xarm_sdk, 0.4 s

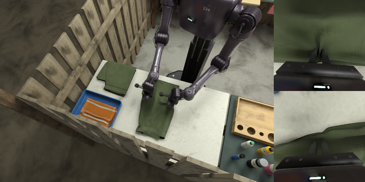R 535 -79 20, 5 -13 -99, -94 -35 0, 15. L 473 84 20, 7 -19 -98, -94 -35 0, 16. Base. Camera 919 304 1211, -29 -36 -89, -65 76 -9
right.set_servo_cartesian([534.6, -78.8, 20.2, -180.0, -8.1, -69.7])
right.set_gripper_position(120)
left.set_servo_cartesian([473.1, 84.2, 20.5, 179.9, -11.8, -69.6])
left.set_gripper_position(121)
base.move(0.0, 0.0, 0.0)

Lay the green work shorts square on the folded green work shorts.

right.set_servo_cartesian([534.4, -78.7, 20.1, -180.0, -8.1, -69.7])
right.set_gripper_position(0)
left.set_servo_cartesian([473.7, 83.7, 19.9, 180.3, -12.0, -69.7])
left.set_gripper_position(8)
base.move(0.0, 0.2, 0.0)
